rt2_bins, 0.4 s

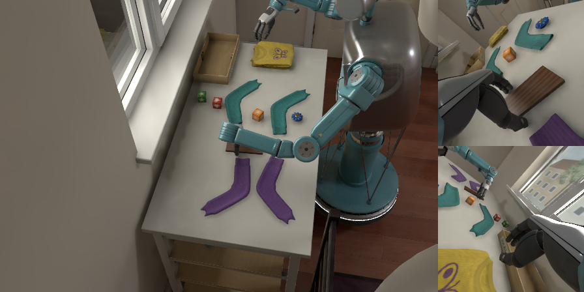R 519 -242 144, 19 28 -94, 54 77 34, 28, tips 15 25 124, 21 68 125, 4 68 125. L 543 305 14, 0 -1 -100, -4 100 -1, 72, tips 15 -3 124, 21 -91 125, 4 -90 125. Base. Camera 309 1461 1423, 17 -62 -77, -98 -19 -6

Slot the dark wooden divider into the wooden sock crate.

0 128 128 128 128 128 128 181 128 128 128 128 128 128 128 128 128 128 128 128 128 128 128 96 128 122 128 128 133 128 128 132 128 128 128 128
